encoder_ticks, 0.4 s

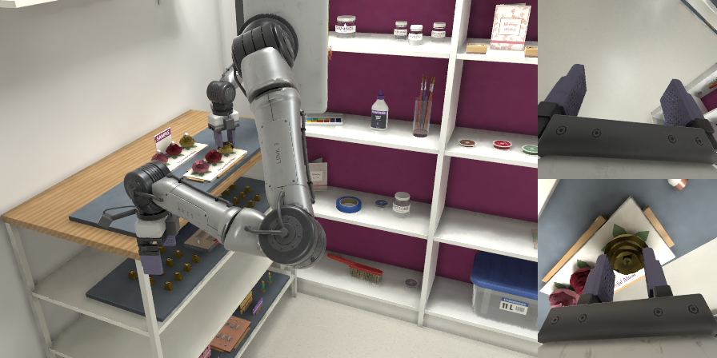R joints 18 78 -66 128 48 -63 -72, 255 -373 71, 0 0 -100, -78 -63 0, 37. L joints -22 44 1 132 42 -101 28, 267 363 112, 0 0 -100, 0 -100 0, 94. Torso joints 549. Base. Camera -79 1251 742, 10 -89 -45, -99 -10 -4
2247,2939,1299,3501,2592,1336,1230,37,1802,2551,2063,3555,2525,900,2365,94,549,0,0,2048

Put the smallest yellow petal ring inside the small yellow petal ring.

2250,2966,1305,3519,2609,1339,1226,29,1802,2551,2062,3555,2525,900,2365,94,549,0,0,2048
